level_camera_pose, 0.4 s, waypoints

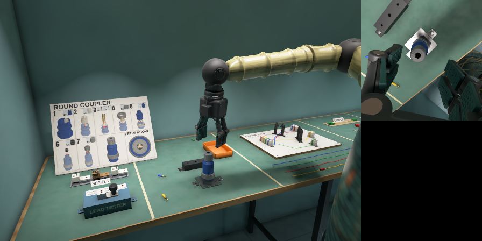R 102 315 770, -3 100 5, 74 5 -67, 70. Camera 496, -1 31 95, 100 2 0
R525579442497600505574505433070

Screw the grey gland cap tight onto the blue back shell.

R535565432480595525571531436070
